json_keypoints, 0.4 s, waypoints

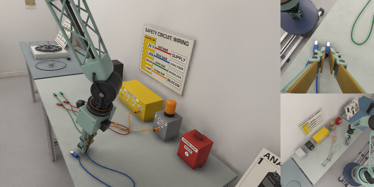R 364 -451 36, 2 33 -94, 100 -7 0, 12. Base. Camera -106 -872 626, 82 34 -46, 43 -90 11
{"arm": {"points": [361.4, -490.1, 149.0, 348.2, -449.7, 35.7, 379.8, -451.9, 35.7]}, "base": [0.0, 0.0, 0.000]}

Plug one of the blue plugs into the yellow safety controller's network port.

{"arm": {"points": [407.2, -469.6, 200.1, 386.4, -435.6, 86.5, 405.7, -439.7, 83.5]}, "base": [0.0, -0.2, 0.000]}
